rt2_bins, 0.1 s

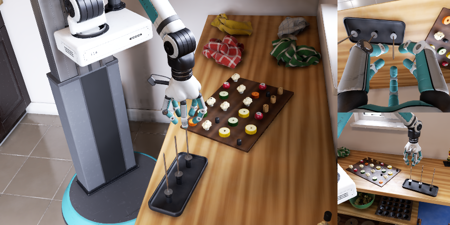R 620 0 1032, -1 0 -100, 37 93 0, 45, tips 0 -31 146, 28 -10 146, 18 24 147, -18 25 146, -28 -9 147. Base. Camera 1431 -606 1797, -67 45 -59, 61 79 -8

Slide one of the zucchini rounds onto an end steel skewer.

0 124 133 139 128 129 124 180 128 128 128 128 128 128 128 128 128 128 128 128 128 128 128 128 128 128
